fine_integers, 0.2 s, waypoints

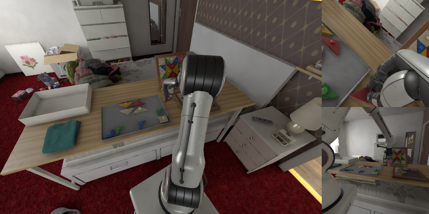R 614 -302 96, 5 2 -100, 100 2 5, 5, tips 21 52 177, 34 77 178, 9 79 178, -14 58 86, -30 57 78. Base. Camera 11 114 728, 60 -35 -72, -50 -86 0
61365,-30178,9561,21791,22308,742,484,2133,5199,17688,3360,7739,17826,885,7885,17845,-1380,5844,8571,-2998,5680,7774,0,0,0

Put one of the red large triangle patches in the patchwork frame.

60618,-33870,9561,23423,20496,503,0,2145,5697,17561,3359,7471,17786,843,7677,17700,-1397,5872,8531,-2932,5676,7777,-5,2,0
